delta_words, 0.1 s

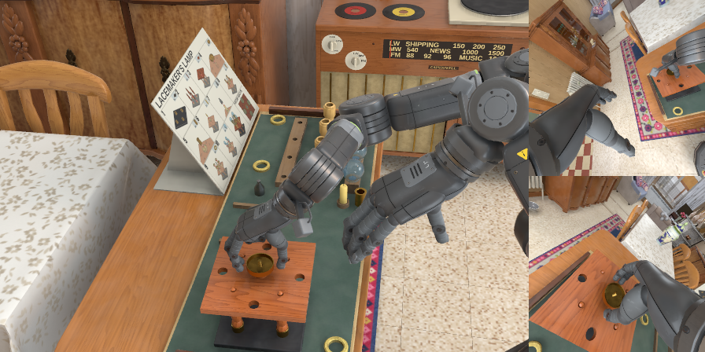R -57 823 799, 0 100 0, -100 0 8, 60, tips 15 9 125, 24 84 125, 7 84 126, -10 40 60, -21 39 54. L 140 562 579, 0 100 0, 100 0 4, 96, tips 15 12 123, 21 -106 124, 4 -106 125, -13 -107 122, -28 -104 102. Base. Camera 994, -4 61 79, 100 6 0

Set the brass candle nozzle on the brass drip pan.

R right 0 open 1t500499500i500500500m500500500r499500503l500500502 L right 0 tipaway 0 B500500500
